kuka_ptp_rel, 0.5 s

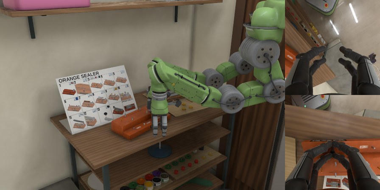R joints -32 30 20 62 121 147 84, 536 86 83, 0 0 -100, 37 93 0, 0, tips 18 -7 146, 18 5 147, -18 6 146, -18 -7 146. L joints 25 -27 90 55 105 165 15, 424 361 144, 0 0 -100, -43 90 0, 35, tips 18 25 147, 18 -25 147, -18 -25 147, -18 25 147. Torso joints 691. Base. Camera 94 1296 716, 37 -85 -38, -92 -39 -1

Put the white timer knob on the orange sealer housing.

R: PTP_REL {A1 1.12, A2 -4.24, A3 5.74, A4 0.89, A5 -5.00, A6 5.97, A7 -5.62}
R: GRIP(4.7)
R: SET_thumb({thumb_x 0.0, thumb_y -11.2, thumb_z 2.1})
R: SET_index({index_x 0.0, index_y 13.2, index_z 1.9})
R: SET_middle({middle_x 0.0, middle_y 11.2, middle_z 2.2})
R: SET_ring({ring_x 0.0, ring_y -10.8, ring_z 2.1})
L: PTP_REL {A1 -0.06, A2 -0.07, A3 0.01, A4 0.07, A5 -0.02, A6 0.00, A7 0.04}
L: GRIP(35.1)
